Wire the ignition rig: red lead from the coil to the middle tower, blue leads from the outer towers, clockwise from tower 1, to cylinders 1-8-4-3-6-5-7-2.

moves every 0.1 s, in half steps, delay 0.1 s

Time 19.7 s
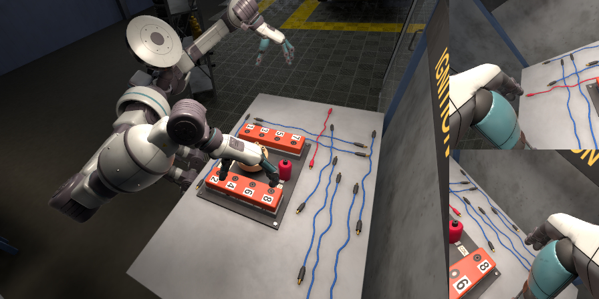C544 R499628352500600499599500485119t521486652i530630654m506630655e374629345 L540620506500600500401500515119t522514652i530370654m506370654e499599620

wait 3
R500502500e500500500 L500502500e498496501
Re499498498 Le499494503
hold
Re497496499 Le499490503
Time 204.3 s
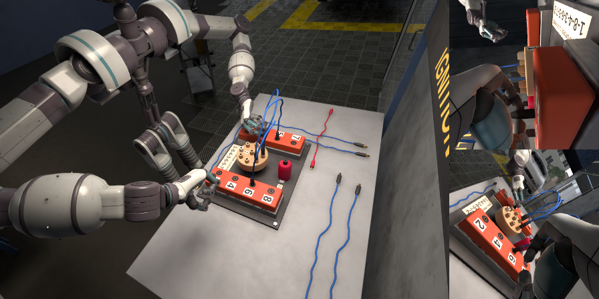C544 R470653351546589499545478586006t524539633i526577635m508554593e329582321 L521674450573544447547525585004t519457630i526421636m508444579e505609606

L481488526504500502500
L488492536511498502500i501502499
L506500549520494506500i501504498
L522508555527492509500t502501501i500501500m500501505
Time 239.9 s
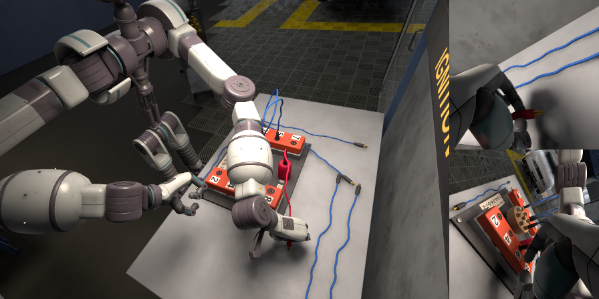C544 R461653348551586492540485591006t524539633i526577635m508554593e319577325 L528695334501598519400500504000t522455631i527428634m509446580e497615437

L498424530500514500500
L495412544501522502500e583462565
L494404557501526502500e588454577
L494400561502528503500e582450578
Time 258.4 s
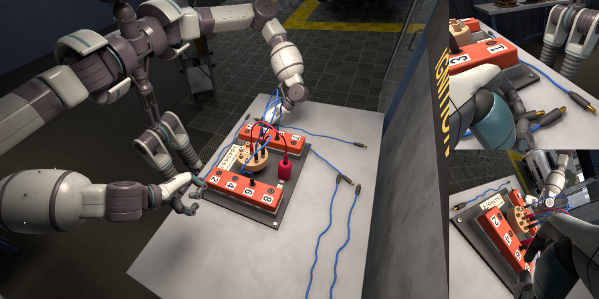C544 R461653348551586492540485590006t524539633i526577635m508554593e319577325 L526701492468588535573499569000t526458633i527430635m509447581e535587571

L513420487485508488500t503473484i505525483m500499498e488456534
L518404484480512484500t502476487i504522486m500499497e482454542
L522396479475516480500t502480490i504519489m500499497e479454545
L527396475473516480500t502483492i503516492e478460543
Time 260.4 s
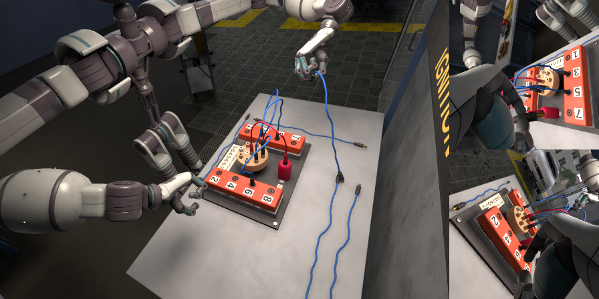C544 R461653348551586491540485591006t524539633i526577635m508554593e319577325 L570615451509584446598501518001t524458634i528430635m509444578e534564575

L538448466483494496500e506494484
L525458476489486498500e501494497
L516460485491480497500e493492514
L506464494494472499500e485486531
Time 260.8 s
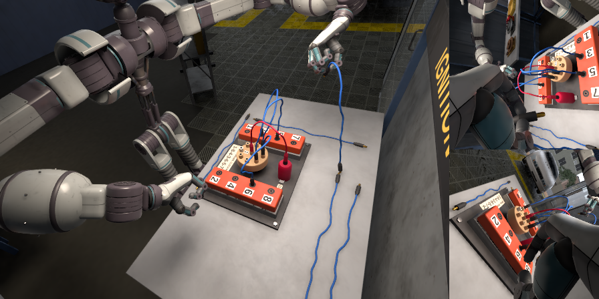C544 R461653348551586492540485591006t524539633i526577635m508554593e319577325 L579605443513577438598501521001t524458634i528430635m509444578e536563570

L496474501498466501500
L491476504500462500500
L488472508503460501500
L488474508504460502500
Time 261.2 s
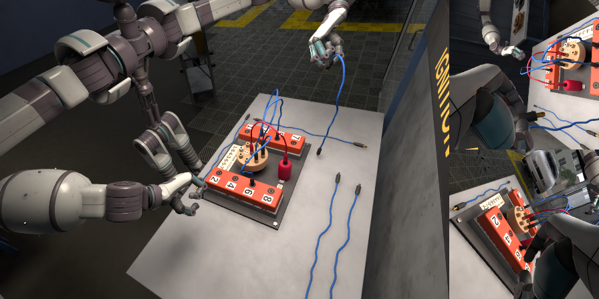C544 R461653348551586492540485591006t524539633i526577635m508554593e319577325 L580599442527576441590501543001t524458634i528430635m509444578e533560577

L487476506502460503500e476472537
L489476505501460502500
L489474505501460502500
L490474507502460503500
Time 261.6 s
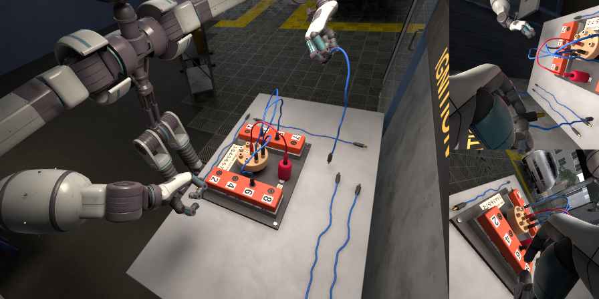C544 R461653348551586492540485591006t524539633i526577635m508554593e319577325 L578593444542578453574500567001t524458634i528430635m509444578e528554584

L489474505502460503500t506469480
L489474505502460503500t506471482i506526482e481460515
L491476504502460503500t506470481i506527481e484458508
L491474504501460504500t505469480i506528480e486462504
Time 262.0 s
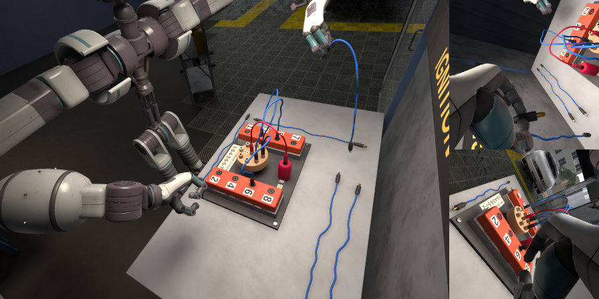C544 R461653348551586492540485591006t524539633i526577635m508554593e319577325 L576588446551580469552500586001t524458633i527430635m509444578e524548588

L491476504501460504500e488464503
L492476505501460504500t505472483i506525483e489462498
L490476507501460504500t505474485i505523485e491464494
L485478507501458504500e491464494
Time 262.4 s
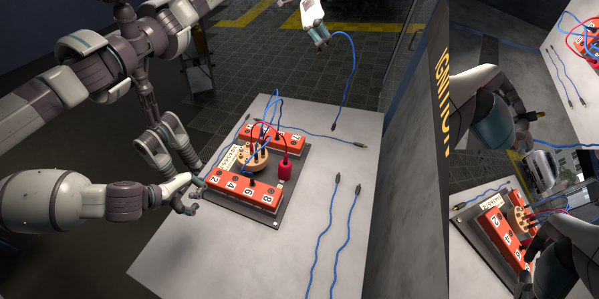C544 R461653348551586492540485591006t524539633i526577635m508554593e319577325 L575583448556582485525501597001t524458633i527430635m509444578e521540589

L482484509501458504500
L480484513499460503500t504477487i504521488
L477488515499460503500t505474484i505523485
L473492517499460503500t505474485
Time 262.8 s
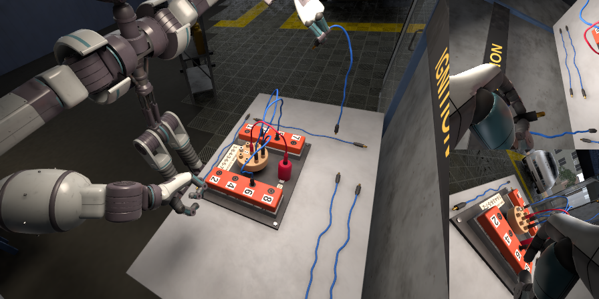C544 R461653348551586491540485591006t524539633i526577635m508554593e320576325 L572580451555584502496501600001t524458634i527430635m509444578e520534587

L470494520501458504500e495470489
L465496523499458506500t505471482i505526482e493470490
L459498524498460504500t505469480i506528480e493474490
L456504528499460503500e497478488
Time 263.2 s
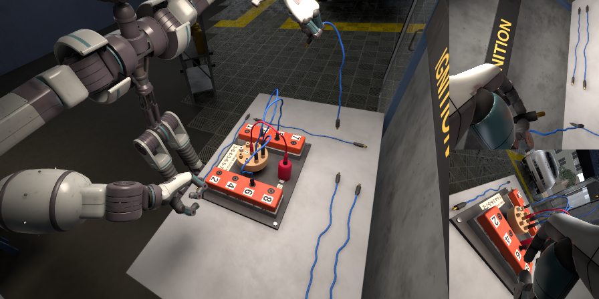C544 R461653348551586491540485591006t524539633i526577635m508554593e320576325 L565578456550585517467501594001t524458633i527430635m509444578e519529585

L457504530501460504500e497476485
L459504529499458506500e498474482
L459500529498458504500e495470482
L457506530499460503500e497472478
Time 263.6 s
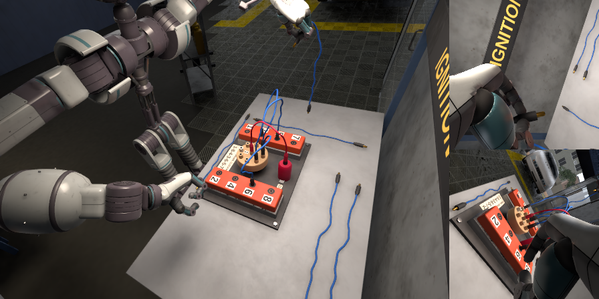C544 R461653348551586491540485591006t524539633i526577635m508554593e319577325 L556579462541587528441501581000t524458633i527430635m509444578e518524584

L457506530499460503500e499474479
L457504530498460504500e497474481
L459502529498458504500
L459506532499458506500
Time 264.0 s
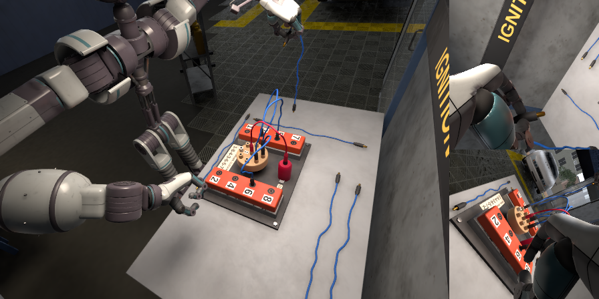C544 R461653348551586491540485591006t524539633i526577635m508554593e319576325 L547580469530588536420502560000t524458634i527430635m509444578e517519581

L459506532498460504500
L459504532498460504500e495474482
L459504532498458504500
L459504532498458504500
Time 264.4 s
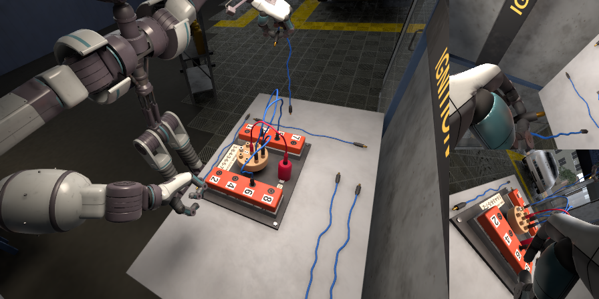C544 R461653348551586492540485591006t524539633i526577635m508554593e320576325 L538581476517590541406502535000t524458634i527430635m509444578e516515577

L457506530498460501500
L462516529499464503500
L467530526499468503500
L474546522499474503500e507498481
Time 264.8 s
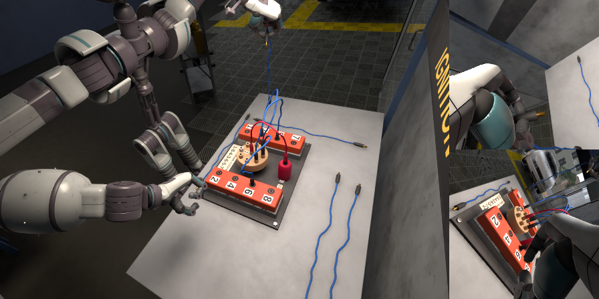C544 R461653348551586491540485591006t524539633i526577635m508554593e319577325 L529583483504591541400502507000t524458634i527430635m509444578e516512575

L479558516499480503500
L483564506501488502500t506471481i506526482
L486564497506496501500t505473484i505524485
L490550480508506502500t504477487i504521488m500500498
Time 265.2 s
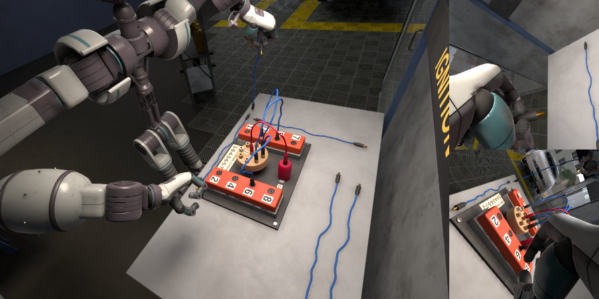C544 R461653348551586491540485591006t524539633i526577635m508554593e320577325 L524594486497591540400501492000t524458633i527430635m509444578e519514571

L491534472511512502500t504480489i504517490
L494516480t503483491i503515492m500500499
L497504492503504501500t503484492i503514493m500500501
Lt503482491i503515492
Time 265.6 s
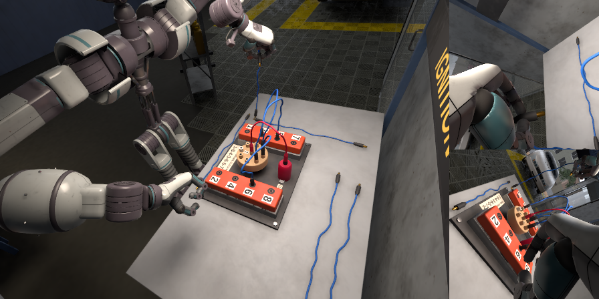C544 R461653347551586491540485590006t524539633i526577635m508554593e319577325 L522601482499589546400500497001t525458634i527430636m509444576e523514561

Lt503484491i502514492m500500502
Lt503484492
hold
L497498492502502499500
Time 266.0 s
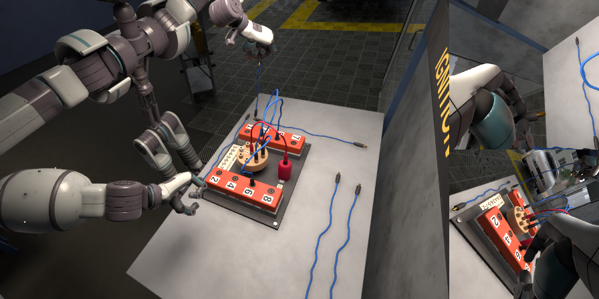C544 R461653348551586491540485591006t524539633i526577635m508554593e319577325 L522601483499589546400500497001t525458634i528430636m509444578e523514562

L493488474510514501500e498476461
L485478455519526500500e496458428
L481470441523532499500e487440413
L479466438525532498500e470422410
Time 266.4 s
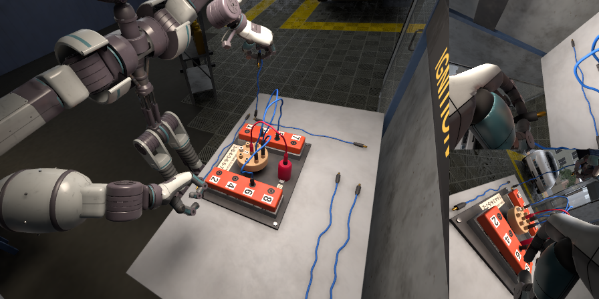C544 R461653348551586491540486591006t524539633i526577635m508554593e319577325 L521599478503585552400500507001t525458634i529430636m509444578e523509554

L480462439524532496500t503482491i501515491e464428411
L479466442523532495500t503479489i502518489e474450419
L477474443521534496500t503483491i502515492e481466427
L479478442520534494500t503484492i503514493
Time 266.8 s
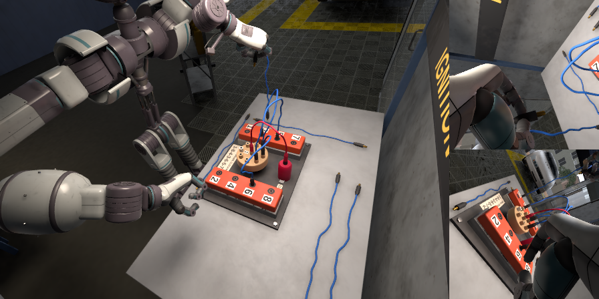C544 R460654347550586492540485590006t524539633i526577635m508554593e320577325 L518592466519575564404499530001t525458634i527430636m509444578e518496535

L476494441519536492500
L474504438516536492500i499514492
L471520438513536494500t503482491i500516491
L469536437511538495500
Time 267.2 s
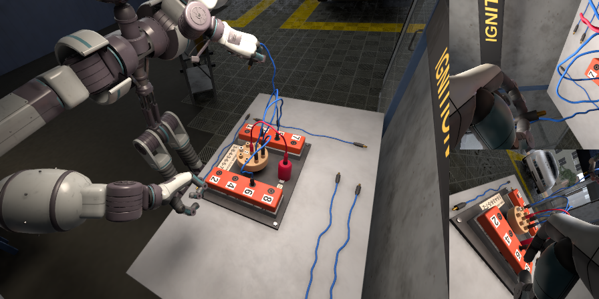C544 R461653348551586491540485591006t524539633i526577635m508554593e319577325 L514589454539564566415498553001t525458634i529430636m509444578e514492519

L468552435509540496500t504479489i504518489e498512416
L468562435507540496500t504477487i504521487e498518413
L468568435505538497500t504474485i505523485e506534413
L469576437505538497500t504472482i506525482e515552414
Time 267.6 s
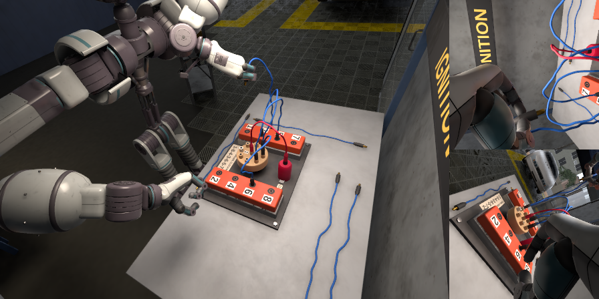C544 R461653348551586491540486591006t524539633i526577635m508554593e319577325 L508598440559558557433496574000t526458633i527430636m509444578e513494501

L472582439503536493500t505469480i507528480e511558407
L478590445501532490500e504560400
L483596452500526488500e495564393
L488602455498522487500e492570393
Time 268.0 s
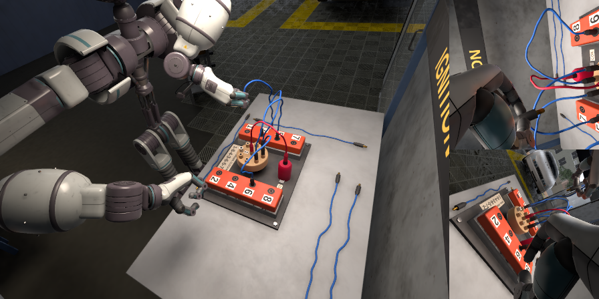C544 R461653348551586491540486591006t524539633i526577635m508554593e320576325 L503614426574553542453496588000t526457633i527430636m509444578e515505481

L492604458496518486500e505600401
L495608463495516484500e532642424
L497612466493514485500e551674450
L501606468493514485500e545676471
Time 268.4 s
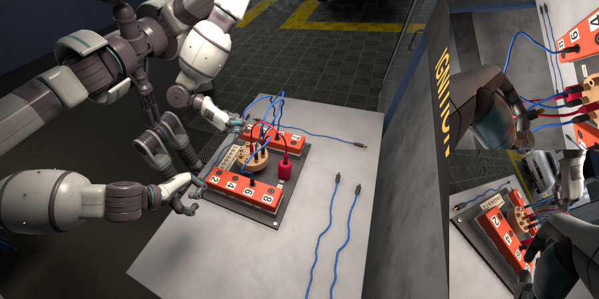C544 R460653347551586492540485590006t524539633i526577635m508554593e320577325 L501635417584545531465501594000t526457633i527430636m509444578e517526461

L501592476494510487500e536656486
L500570481495508489500e523620495
L501540490497506492500e510566501
hold
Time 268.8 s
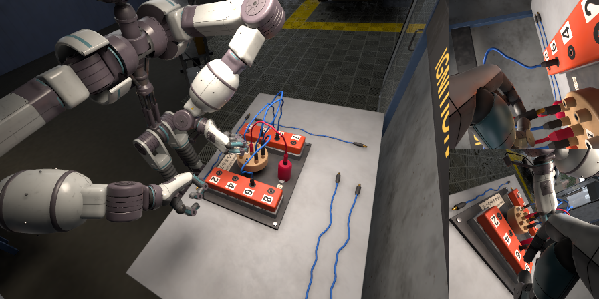C544 R461653348551586491540486591006t524539633i526577635m508554593e319577325 L501654410589539523472508596000t526457633i527430636m509444578e524558456

Lt503472483i506526482
Lt502476486i505523485m500500499
Lt502479488i504520487m500500497
Lt502483491i504516491
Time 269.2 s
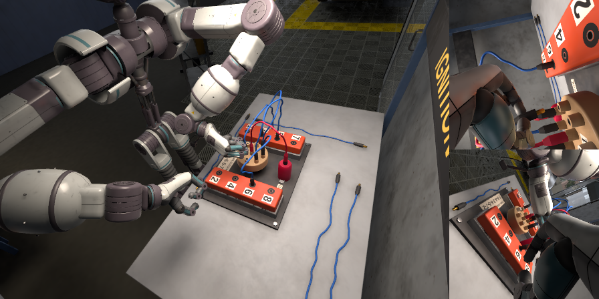C544 R461653348551586491540485591006t524539633i526577635m508554593e319577325 L501656410590537521474509596000t526457633i527430636m509444578e524560457

Lt502485492i503514492m500500499
L500500500m500500501
hold
hold
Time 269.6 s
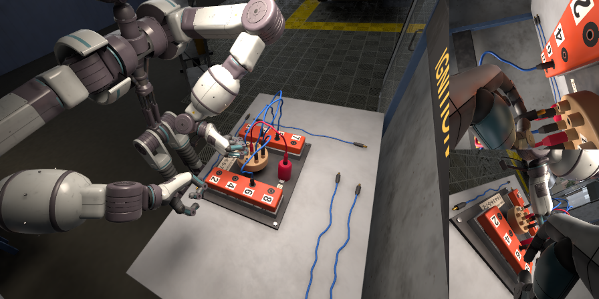C544 R461653348551586491540485591006t524539633i526577635m508554593e319577325 L501656410590537521474508596001t526458634i530430636m509444576e524560457

Li498515491m500500502
hold
hold
hold
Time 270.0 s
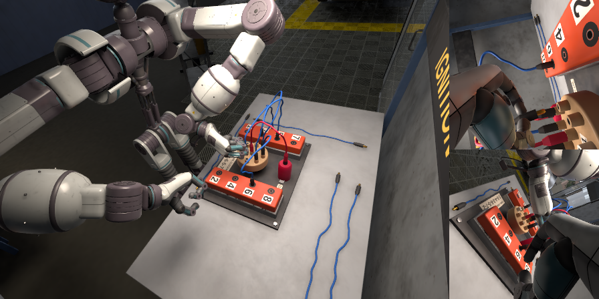C544 R461653348551586491540485591006t524539633i526577635m508554593e319577325 L501656410590537521474508596001t526458633i527430636m509444578e524560457

hold
hold
L499508498502500496500e482492476
L498516497506500491500e462484453
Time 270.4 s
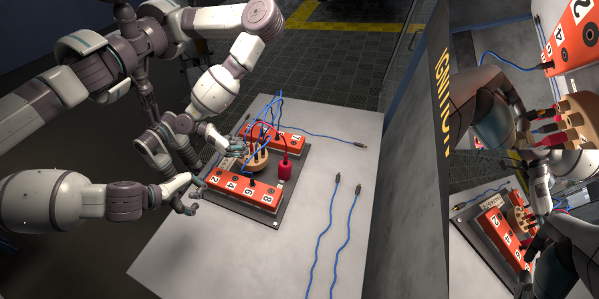C544 R461653348551586491540485591006t524539633i526577635m508554593e319577325 L501656410590537521474508596001t526458633i527430636m509444579e524560457

L497522495508498490500t501483492i503516491e458488446
L498522494506498491500t502480490i504518489e464498456
L499524498t502477487i504521486e480510473
L500520500t502481490i502518489m500500499e490512488
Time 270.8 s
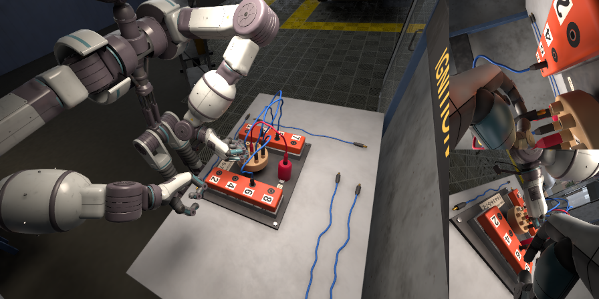C544 R461653347551586492540485590006t524539633i526577635m508554593e320577325 L501659409592530523474506596001t526458634i529430636m509444579e517559447

L501516502t502485492i503514492
L501510502
hold
Lt502483492i503516491m500501501
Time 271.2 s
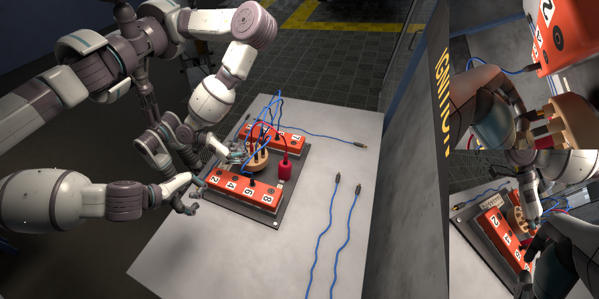C544 R461653348551586491540485591006t524539633i526577635m508554593e320576325 L501663409592530524473506596001t526457633i528430636m509444578e515561446

Lt502480489i503519488
Lt503477487i505521486
Lt503475485i505524484
L500504500t504472483i506526481
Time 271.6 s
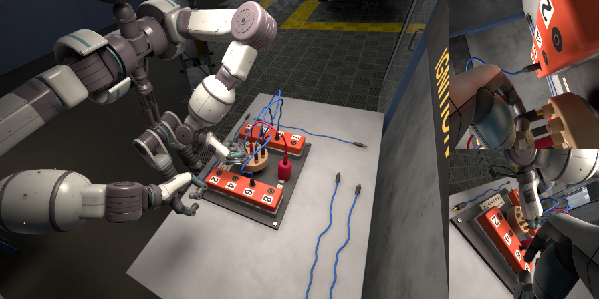C544 R461653348551586492540485591006t524539633i526577635m508554593e320577325 L501663409592530524473506596000t525457633i527430636m509444579e516561446

L500506500499500498500t504470481i507528479e491500489
L499510503496500498500e484496482
L499510503494500499500e480494477
L499512503e481496479
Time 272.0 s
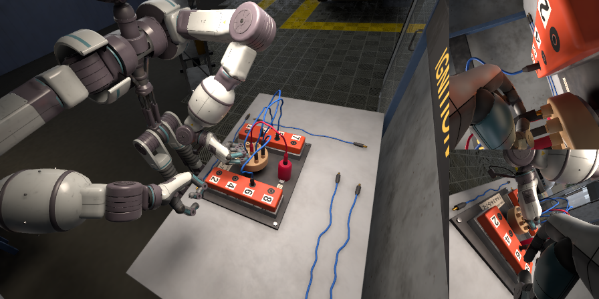C544 R461653348551586491540485591006t524539633i526577635m508554593e320576325 L501663409593529523473508596000t525457633i527429636m509445579e514560444

L499514503497500499500e482500480
L499514503497500499500e484504486
L498518504e491510489
L499520503
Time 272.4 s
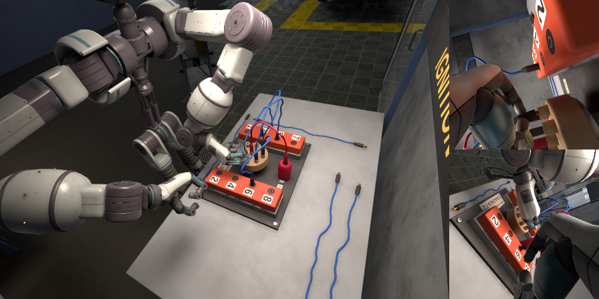C544 R461653348551586491540485591006t524539633i526577635m508554593e320577325 L501665410593530522473511596000t524457633i527429636m509445579e510559440

L499524503
L501524504
L501524504
L502522506
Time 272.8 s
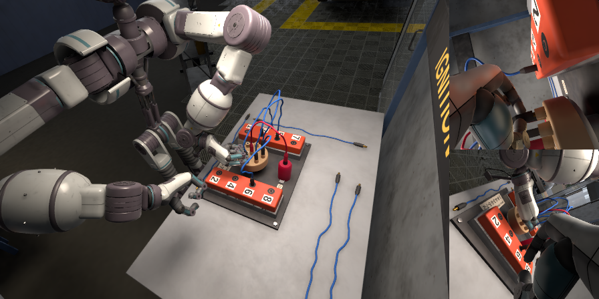C544 R460653348551586492540485590006t524539633i526577635m508554593e320577325 L501666409593530522473512596000t520455632i527428636m509445579e510561440

hold
hold
hold
L501502504
L501492504
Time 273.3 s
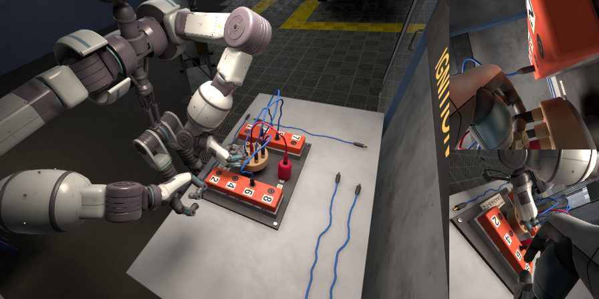C544 R460653348551586492540485590006t524539633i526577635m508554593e320577325 L501668409593530522473511596000t519455632i527428637m509445579e510562440

L501490504
hold
hold
hold
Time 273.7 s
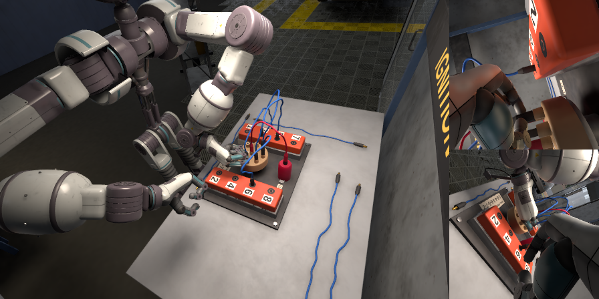C544 R461653347551586492540485590006t524539633i526577635m508554593e319577325 L501667409593530523473510596000t522456633i527428637m509445579e511561440

L498498501500500500500
Lt506472481i507530478
hold
hold
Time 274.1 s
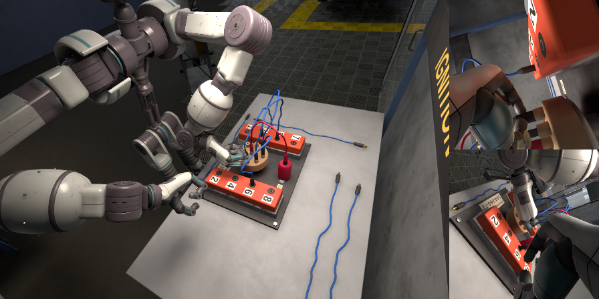C544 R461653347551586491540485591006t524539633i526577635m508554593e319577325 L501667409593530523473510596000t522456633i527429637m509444579e510561440

L498500501
hold
hold
hold
L500500500
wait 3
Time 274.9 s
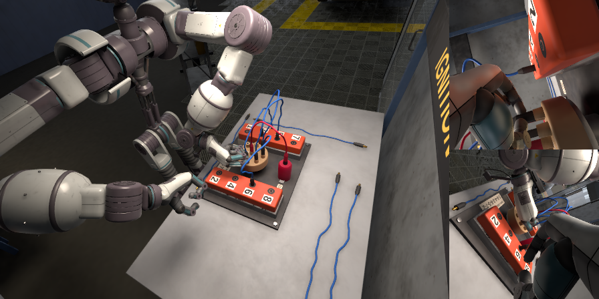C544 R461653348551586491540485591006t524539633i526577635m508554593e319577325 L501667409593530523473510596000t521456633i527429637m509445579e510561440

hold
L499498503t503483491i503518490
Lt500498499i500502499
L499496506499500498500t500501500i499500500
Li498499500
Lt500502500i499500500
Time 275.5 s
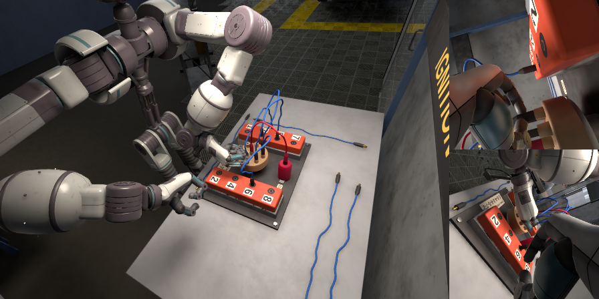C544 R461653347551586492540485590006t524539633i526577635m508554593e319577325 L501667409593529522473511596001t522456633i527426637m509445579e510561440

Li500500499
Lt500505500i499497499
Lt501505500i499495498m500501506
Lt502503500i499496498m500500507
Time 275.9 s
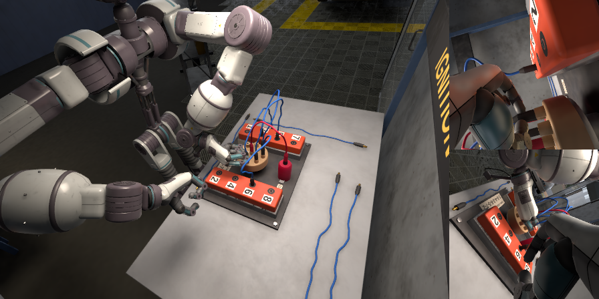C544 R461653348551586491540485591006t524539633i526577635m508554593e319577325 L501666410593529523473511596005t522460633i527424637m509445579e510561440

Li499498498m500499509
L500502500i500501499m500500508
Li500502500
L494500499m500501504e490494492
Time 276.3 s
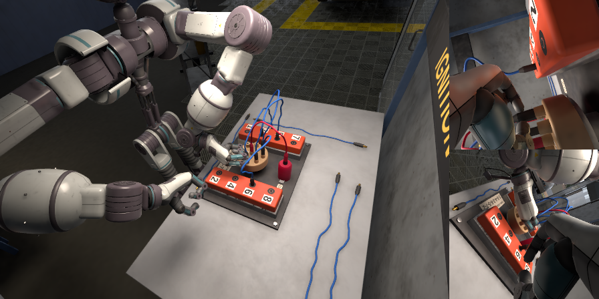C544 R461653348551586491540485591006t524539633i526577635m508554593e319577325 L501667410593529523473511596008t524462633i526421635m509445590e510561440

L485496495e478486481
L474486493499500503500m500500502e478480481
L464476492502500506500e491480494
L468456495503500512500e525474527
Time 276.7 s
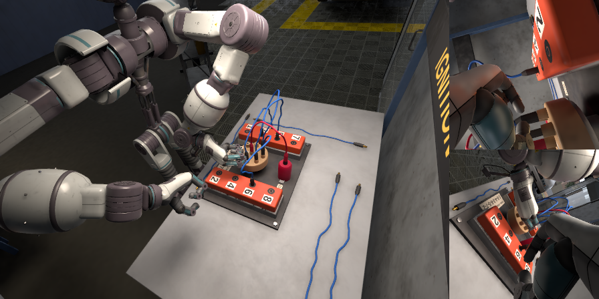C544 R461653348551586492540485590006t524539633i526577635m508554593e320577325 L497665409593531522473510596007t524462633i526422635m509446593e507559437

L479430497507500522500e569472577
L488412500508500531500e600478617
L497398502508498535500e582448619
L498394501510496537500e553418607
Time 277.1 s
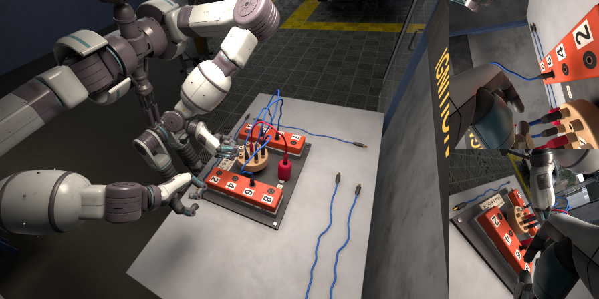C544 R461653348551586492540485590006t524539633i526577635m508554593e319577325 L492651408586545524472501596007t524461633i526422635m509446593e518554450

L493388497510496537500e539410604
L491392497511494538500e537430605
L493392497511492538500e535444601
L497390499509492539500e526452595
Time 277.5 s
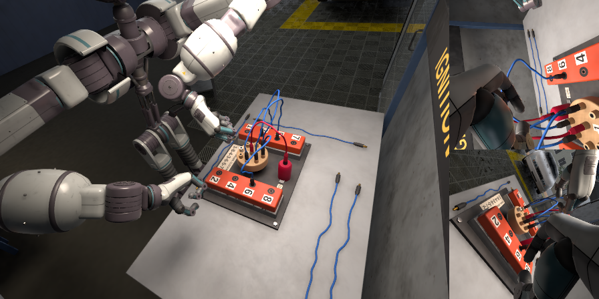C544 R460653347551586492540485590006t524539633i526577635m508554593e319577325 L490626408568566532471484594007t524461633i526422635m509446593e529535477

L497394499509490539500e521464584
L497404499508490535500e513474568
L496420498507490529500e508480549
L496442498506492520500
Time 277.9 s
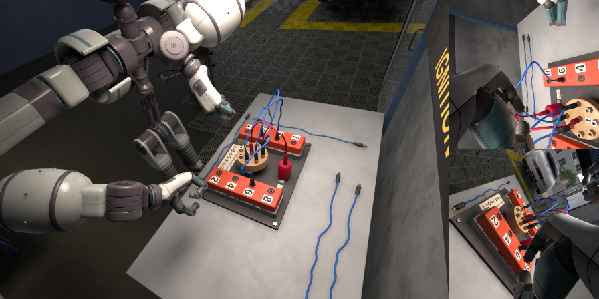C544 R461653348551586491540485591006t524539633i526577635m508554593e319577325 L488609409550577539470473592007t524461633i526423635m509446593e532530489

L499472498505496511500
hold
hold
hold
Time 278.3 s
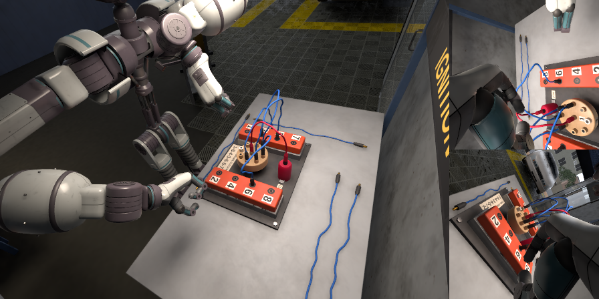C544 R461653348551586492540485590006t524539633i526577635m508554593e319577325 L488603408544580542470469590007t524461633i526422635m509446593e533528493

L509506513497508502500
L517514530493516504500
L528520546491524508500
L535522554490528511500
